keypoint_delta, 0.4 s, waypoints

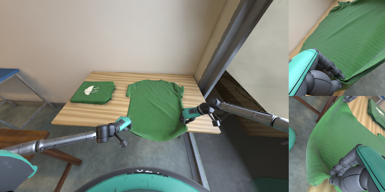R 270 593 317, 1 100 -1, -99 1 13, 0, tips 15 39 125, 22 53 126, 5 53 127, -13 47 122, -27 49 109. L -101 597 281, 8 99 15, -54 17 -82, 0, tips 13 -41 124, 22 -50 126, 2 -51 127, -12 -47 121, -28 -49 109. Base. Head 3 46. Camera 1464, 0 72 69, 100 0 0

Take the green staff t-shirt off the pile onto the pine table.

R521523496510499498510500498t507545473i496473486m501485491r500500500l500500500 L475524489501498517492496521t509458475i495525486m503516491r500500500
